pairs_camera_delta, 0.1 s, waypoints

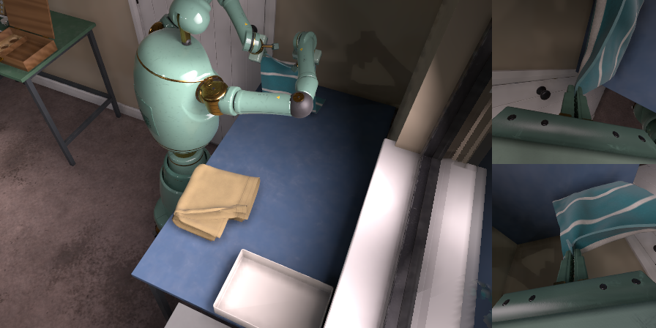R 270 -433 1676, 22 15 96, -91 -31 26, 4. L 80 -494 1733, 30 -5 95, -29 95 14, 3. Base. Camera 1338, 0 -63 -77

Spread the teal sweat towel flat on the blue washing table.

R: position x=-16 y=+51 z=+10 rotation rx=+1.2 ry=+0.3 rz=-0.5 grip=-4 | L: position x=-16 y=+51 z=+9 rotation rx=+0.3 ry=+0.3 rz=+0.3 grip=-3 | base forward=+0 left=+0 turn_left=+0.1
